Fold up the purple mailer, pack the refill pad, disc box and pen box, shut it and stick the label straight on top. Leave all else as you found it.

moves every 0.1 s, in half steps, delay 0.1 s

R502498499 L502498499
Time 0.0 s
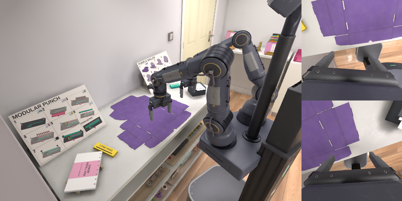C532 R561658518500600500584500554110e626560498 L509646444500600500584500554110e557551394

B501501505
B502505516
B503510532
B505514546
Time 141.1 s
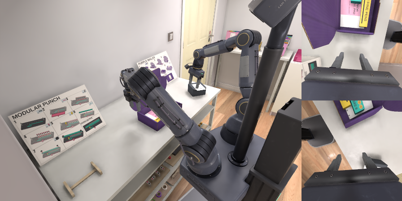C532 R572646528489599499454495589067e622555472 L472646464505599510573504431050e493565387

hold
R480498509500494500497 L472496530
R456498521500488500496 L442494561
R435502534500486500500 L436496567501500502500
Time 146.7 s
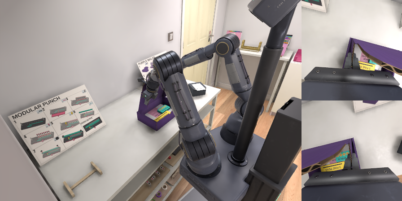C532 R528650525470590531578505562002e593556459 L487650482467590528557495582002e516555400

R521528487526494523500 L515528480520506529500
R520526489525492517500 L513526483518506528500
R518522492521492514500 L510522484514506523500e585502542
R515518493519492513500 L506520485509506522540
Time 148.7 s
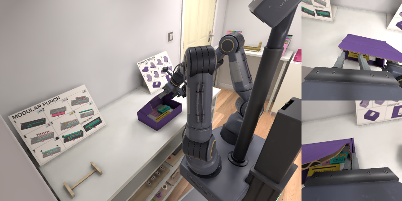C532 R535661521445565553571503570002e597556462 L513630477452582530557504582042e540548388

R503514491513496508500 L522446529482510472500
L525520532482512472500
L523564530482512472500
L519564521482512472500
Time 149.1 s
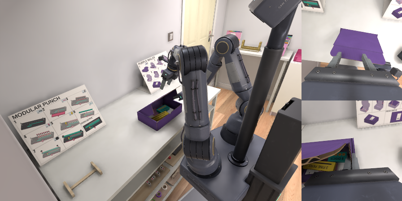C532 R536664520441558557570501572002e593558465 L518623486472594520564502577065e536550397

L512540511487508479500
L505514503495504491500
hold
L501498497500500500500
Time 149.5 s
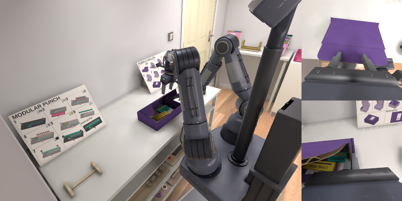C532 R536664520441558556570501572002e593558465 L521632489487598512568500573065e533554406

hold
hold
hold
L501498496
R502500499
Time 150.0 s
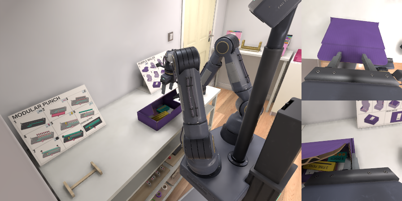C532 R536664520441558556570501572002e593558465 L521632489487598512569500573065e533554406

hold
hold
R502498499499502503528 L503504495
R501498497497504503500 L506508494500502500500
R503498497 L504506494
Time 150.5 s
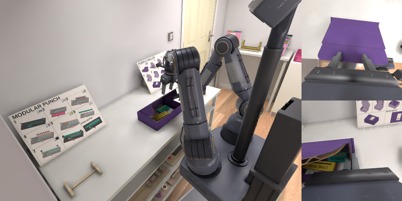C532 R536664520441558557570501572002e593558465 L521633488487598512569500573065e533554406

R506498492
R518496479
R532492469
R544490467
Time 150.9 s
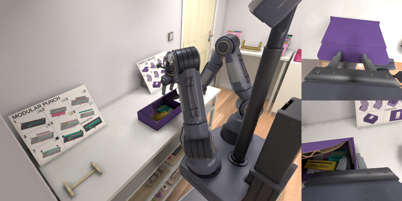C532 R538664519441558557571502571030e594557464 L521634488487598512569500572065e533554406

R550490473
R550492498
R545492527499500498500
R538494546495504485500
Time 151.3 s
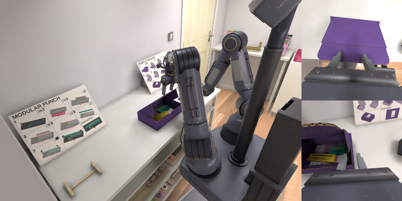C532 R548662514441558557571503571030e603554464 L521634488487598512569500572065e533554406

R532494553489506472470
R528494554485504467500
R526494553483502466500 L503502495
R515494558481500466500 L511516488
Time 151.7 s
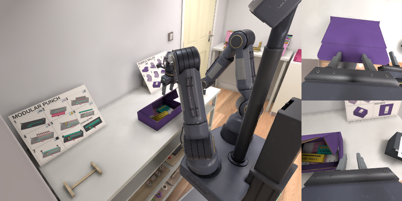C532 R555661525453570554572496569030e610552463 L521634488487598512569500572065e533554406

R500494557481496468500 L521532481
R480496549480490471500 L524542477
R464496539479484475500 L522542478
R455496536483478480500 L520544479
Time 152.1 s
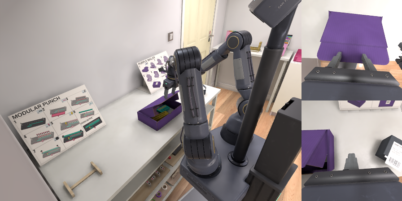C532 R555660538470586541568489573000e607555469 L525640485487598512569500572065e534553405

R448496534487474485500 L518546479
R447496532488470489500 L515548482
R449496529491468492500 L515550482
R446498528494468496500 L513552483
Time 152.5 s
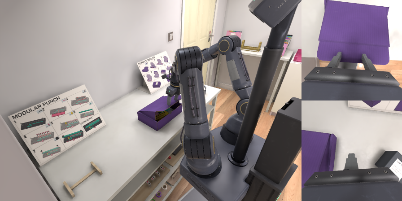C532 R546659545476593527554490584000e601563480 L529649481487598512569500572065e535553406

R444498522497466497500 L515552482
R442498510499466498500 L517554482
R442500496500468500500 L519556481
R441502481503468501500 L519558481
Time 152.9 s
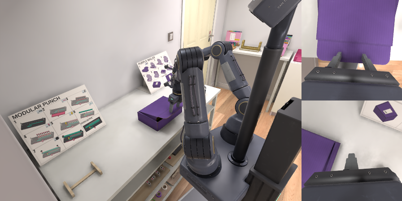C532 R532659551474595515528492596000e596571489 L532662478487598512569500572065e537555410

R446504471503470501500 L515554482
R446504463503470501500 L509536489
R448506462504470501500 L503510495
R450506462504470501500
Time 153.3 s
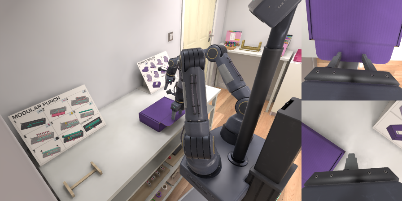C532 R520660546470595510504491600000e591576491 L535673475487598512569500572065e540557415

R450504462504472501500
R450504462504472501500
R448504462505472503500
R448506462505472503500
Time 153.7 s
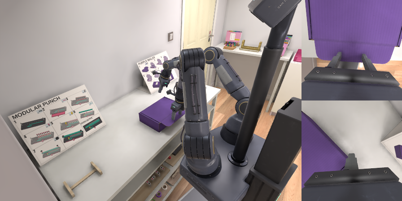C532 R509662538468595506482488598000e586579490 L535673475487598512569500572065e540557415

R448508464507474502500
R453516467506474500500
R454524469506474500500
R463538478507476502500
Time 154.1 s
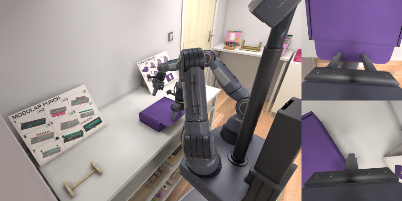C532 R499664532467594504465484592000e580583490 L535673475487598512569500572065e540557415

R474550485507476502500
R481558494507476502500
R486558496509476501500
R489550497509476501500
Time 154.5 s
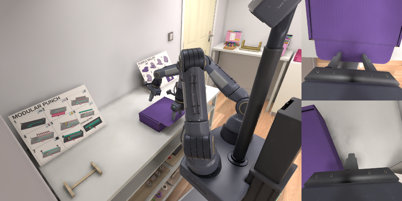C532 R491675528466594502447479582000e575590491 L535673475487598512569500572065e540557415

R493538498506476500500
R497520499504486501500
hold
hold
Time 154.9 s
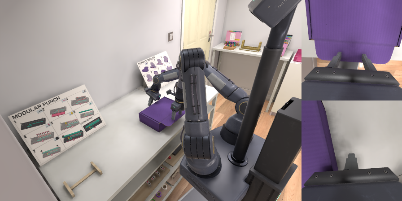C532 R489684527465594501435475572000e573596494 L535673475487598512569500572065e540557415

R500498500500500500500
hold
R501498497
R504500494 L503502497
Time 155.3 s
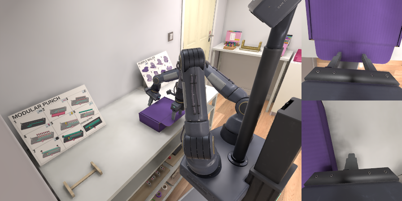C532 R489684528465594501435475571000e573596494 L535673475487598512569500572065e540557415

R513512477 L513512487
R522522463500498500500 L522526478500498500500
R517516469 L517538482
L506550492
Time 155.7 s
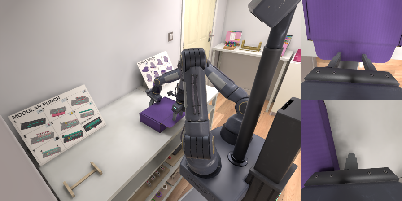C532 R491686523465594501434475571000e574594493 L537675473487598512569500573065e542557415

L501560496
R502496499 L503560495
R516462497 L499550498
R530428494 L493524504
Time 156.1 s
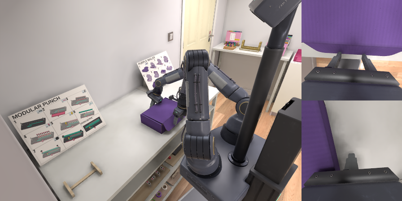C532 R492687522465594500434475571000e575593493 L538683472485598511569502573065e546561421

R523442494 L492496507
R511478494 L489476512
L483456518501500496500
L478440522496498493500
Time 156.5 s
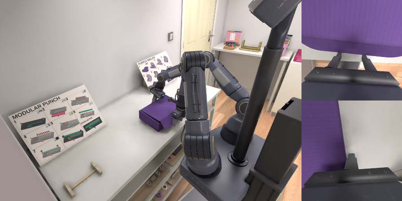C532 R496677522465594501434475571000e580585492 L536685473487599511569501572065e543562423

L475434525493498492500
L471440528492498488500
L468462531492498488500
R501504496 L468484530492500490540
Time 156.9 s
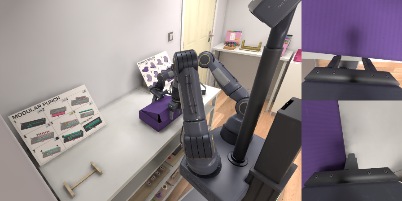C532 R496677522465594501434475571000e580585492 L532673478494600505569500573065e533560418

R489524499 L479496519496500495540
R479550501 L492500509499498498540
R480566498 L499502503500498500540
R484576495499500498500 L497502503500500500540
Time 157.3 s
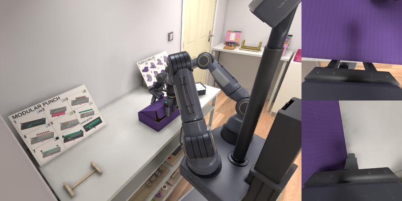C532 R495678522464593501434474571000e578588492 L528671482499600501569500572065e529562421

R487552498503502503500 L495500504501500502540
R492534496504502507500 L498494501503498501540
R496528493 L497494503503498501534
R498524492502502506500
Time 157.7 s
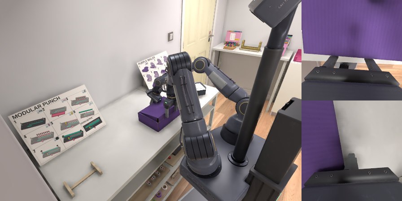C532 R491685523465594502434474571000e574593493 L528672482499600500569501572083e529563422

hold
hold
hold
hold
R496518495505502509500 L508492493506498504500
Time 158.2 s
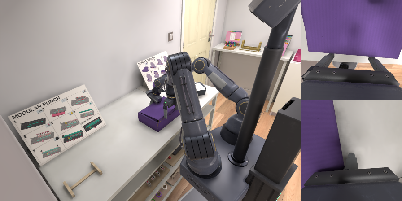C532 R491686523465594502434473571000e574594493 L528672482499600500569501572110e528563422

R493520498509504514500 L518486477509498508460
R490522501511506515500 L514464453509500508460
R489522504511506515500 L501446439509500508460
L493446441509500510500
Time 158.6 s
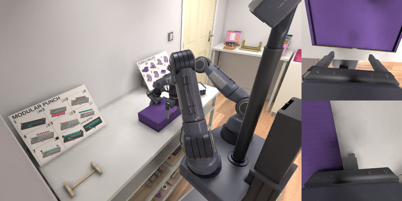C532 R490687524461592507437468570000e574592492 L530668477495600504569500573110e531558415

R493520498 L493458454507500508462
R501500497501502504500e501492496 L496476474
R510474499499500503500e513476494 L499490490
R521438499498500501500e530460494
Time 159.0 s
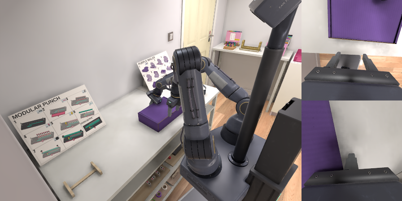C532 R490686524460591508437466570000e574592492 L529659467490599510569500573070e532552401

R527406500497500499500e538450494
R522404497495498497500e531458492
R514412498494498496500
R508430498494498494500
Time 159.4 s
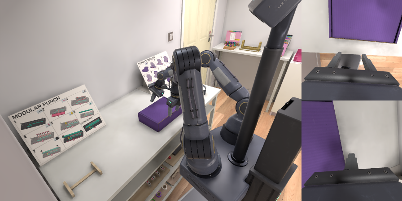C532 R494670524461592505436469571000e581582490 L529659467490599509569500573065e532552400

R503450497494498494500
R502472499
hold
hold
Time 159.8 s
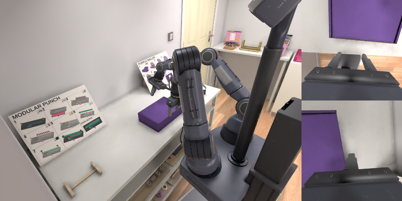C532 R495659524465594501434475571000e582580488 L529659467490599509569500573065e532552400

hold
hold
R514482491508500506500 L514502523514500491471
R527462485514500512500 L526504548528500482500
R541444478518500515500 L538506565531502479500
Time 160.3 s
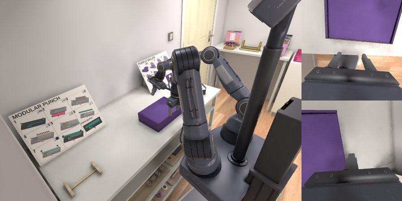C532 R497656523462592505435470570000e584578488 L531660471495599516568492572065e532552401

R550438473519500513500 L546508577530500477500
R550436473519500513500 L551508584530498476500
R544440475517500513500 L551508584532496475500
R536450480517500513500 L554510581532494475500
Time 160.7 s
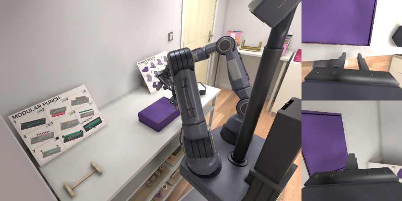C532 R507643518453586517439454565000e599563479 L541661488511592538564465568036e528555406

R525464486517500513500 L556512576530494476500
R514480491 L558512576530492476500
R503494497503500501500 L560512573528488476500
L564516567528484476500
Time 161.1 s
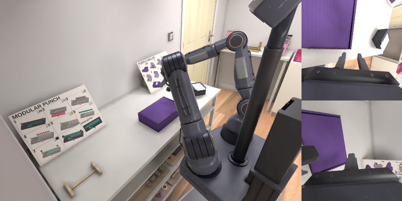C532 R512637516446581525443444560000e608556472 L553664505523579557552440561036e523561417

L567518564528482476500
L568514560527480479500
L570512559525478481500
L568506560527476485500
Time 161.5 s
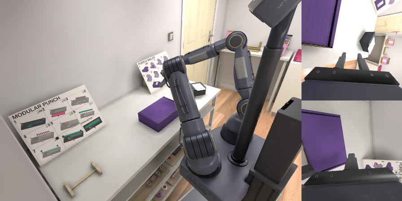C532 R512637516447581525443444560000e608556472 L567668519525562574532422554036e525570430

R501498497 L568502560525472486500
L568498560525470488500
L566494560524470490500
L564490559525472492500
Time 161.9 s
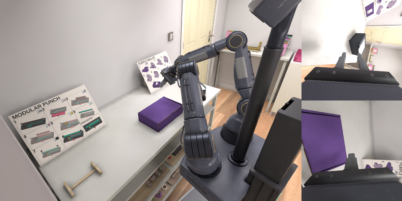C532 R512637516447581525443444560000e608556472 L581669533514545588514411543036e542579441

L563486557525470494500e607552520
L559484552523470494500e605556512
L555484545524470496500
L542486537524470496500
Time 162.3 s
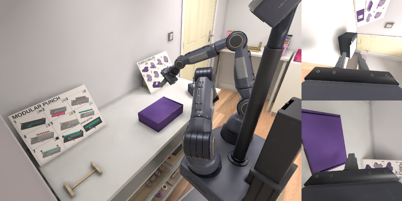C532 R512637516446581525443444560000e608556472 L592666544498530595503405530036e564590445

L527486525523472499500
L514490512515482499500
hold
hold
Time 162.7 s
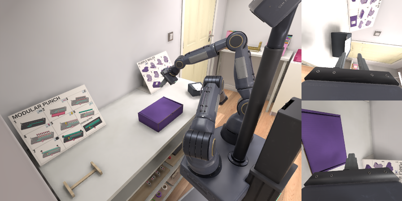C532 R512637516446581525443444560000e608556472 L599664550479516596497401516036e577602446

hold
L499518515
L498536532
L492534540
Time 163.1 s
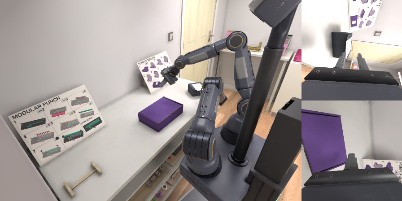C532 R512637516446581525443444560000e608556472 L599666552479516597497401516036e577604447

L492520539500500500464
L494508527
L497502516
hold
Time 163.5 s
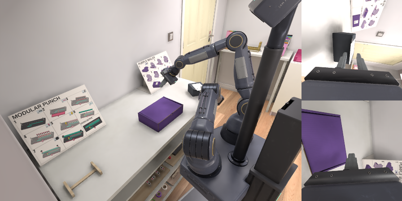C532 R512637516446581525443444560000e608556472 L598671561479516596497401516023e577615450

L500496500
L499494498
L499492498
L499484498
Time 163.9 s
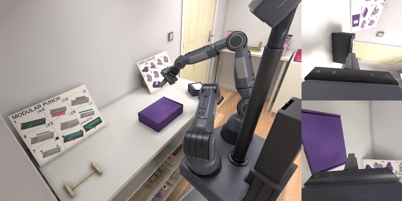C532 R512637516446581525443444560000e608556472 L597671561479516596497401516000e576615451

L499472498
L501454496
L501438496
L499436496
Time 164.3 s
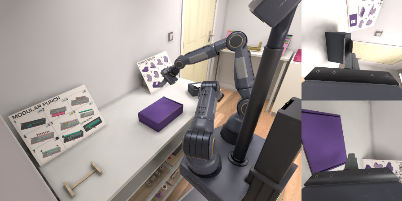C532 R512637516446581525443444560000e608556472 L597663561479516596497401516000e575611450

L499442498
L499462498
L499486498
hold
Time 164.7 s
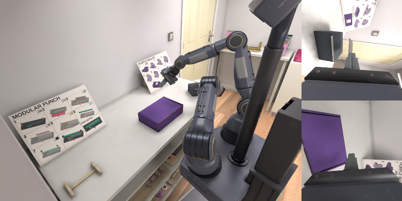C532 R512637516446581525443444560000e608556472 L597654561479516596497401516000e574603448

hold
L481488479506496498500
L460480461509490495500
L444476445508488493500
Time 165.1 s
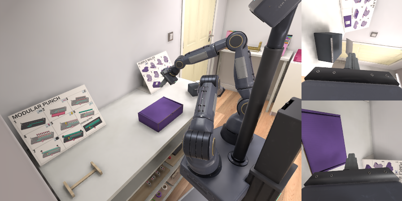C532 R512637516446581525443444560000e608556472 L596653560478515596496401514000e573602448

L432478434508488493500e482438476
L425480426508486493500
L426488421508486493500
L426496421506484494500
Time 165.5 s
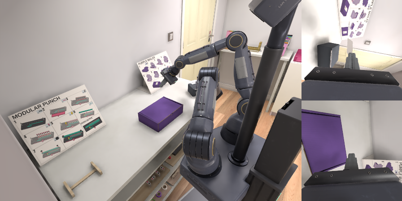C532 R512637516446581525443444560000e608556472 L581648545469510595489401507000e569589443

L426500421506482494500
L427506419504482494500
L428510420503482497500
L428514420499480498500
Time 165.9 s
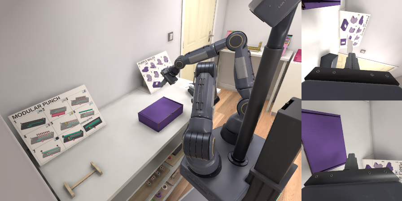C532 R512637516446581525443444560000e608556472 L565649528459508591484401502000e564580439

R501500497499500498500 L427518419497480499500e487482487
R503512501496500487500 L430520420496480499500
R506524506490500476500 L430520420494480502500
R508536512486500471500 L426518423492480502500
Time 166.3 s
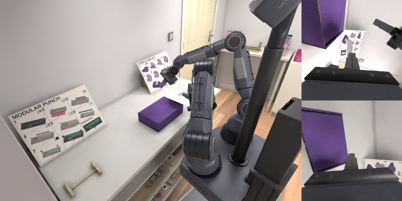C532 R512639516452585523439449561000e607557473 L550653511447510584484401501000e561576436

R511544513486502471500 L425518424490480503500
R511544513486502471500 L422514429489482506500
R511544515486500471500 L418508434489482506500
R509542514486500471500 L416494462489482506500
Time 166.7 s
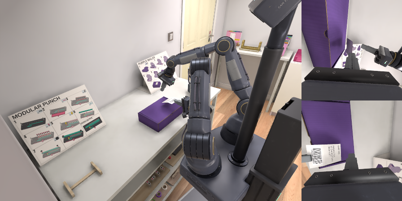C532 R514648520472595513431471566000e597563478 L533657495436514575486401507000e556574435

R510540511486502469500 L418484487489482506500
R509528510486502469500 L442498502495488504500
R510520505486500471500 L468516504
R507510502493500484500 L488516502
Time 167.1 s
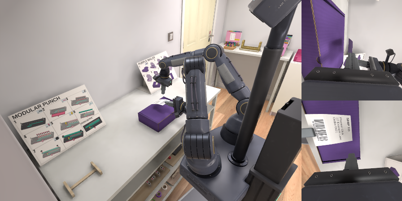C532 R516656523495600502427495568000e586573484 L518656493428516567488401511000e548571434

L497506499
hold
hold
R485502480 L506518498500502500500
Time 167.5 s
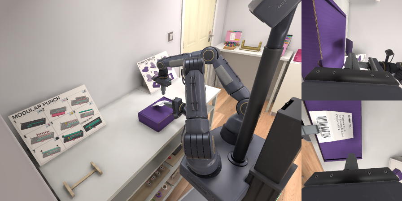C532 R517657523500600500427500569000e582576485 L517658493428516567489401510000e548573436

R471508461 L511536496
R457512445 L511540494
R450516436 L506534494
R454530442 L504528494
